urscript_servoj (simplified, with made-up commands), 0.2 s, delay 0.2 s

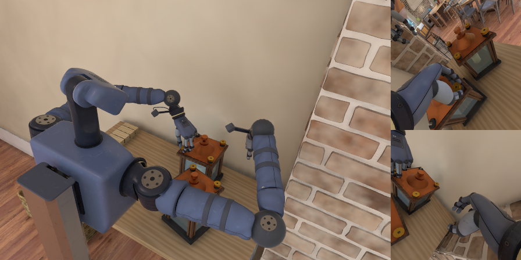R joints 104 86 -84 115 92 -68 11, 476 -365 1204, 5 2 -100, 94 34 6, 37, tips 15 21 125, 23 72 125, 6 73 125, -10 40 66, -21 39 59. L joints 84 17 -86 83 114 -64 -50, 483 -75 1071, -2 -4 -100, 33 94 -5, 17, tips 16 -31 124, 24 -62 125, 6 -64 125, -10 -41 57, -22 -42 51. Torso joints 782. Base. Camera -450 -606 1994, 71 36 -61, 51 -86 7
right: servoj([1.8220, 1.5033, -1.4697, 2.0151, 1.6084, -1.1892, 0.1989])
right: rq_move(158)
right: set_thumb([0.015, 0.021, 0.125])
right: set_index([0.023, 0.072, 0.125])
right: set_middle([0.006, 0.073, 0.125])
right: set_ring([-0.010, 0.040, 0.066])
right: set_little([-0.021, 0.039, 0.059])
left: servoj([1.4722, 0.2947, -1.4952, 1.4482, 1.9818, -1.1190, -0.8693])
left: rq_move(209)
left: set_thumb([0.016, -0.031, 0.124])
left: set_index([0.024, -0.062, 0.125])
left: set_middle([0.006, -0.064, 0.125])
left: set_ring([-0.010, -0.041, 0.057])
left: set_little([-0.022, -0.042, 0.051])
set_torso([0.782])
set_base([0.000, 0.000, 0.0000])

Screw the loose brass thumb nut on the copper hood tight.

right: servoj([1.8175, 1.5061, -1.4731, 2.0136, 1.6082, -1.1824, 0.1944])
right: set_thumb([0.015, 0.020, 0.125])
right: set_index([0.023, 0.073, 0.125])
left: servoj([1.4751, -0.0209, -1.4658, 0.9309, 2.1255, -1.7043, -1.6830])
left: rq_move(249)
left: set_thumb([0.015, -0.049, 0.118])
left: set_index([0.023, -0.052, 0.122])
left: set_middle([0.006, -0.055, 0.121])
left: set_ring([-0.010, -0.043, 0.056])
left: set_little([-0.021, -0.042, 0.051])
set_torso([0.784])
set_base([0.000, 0.000, -0.0003])
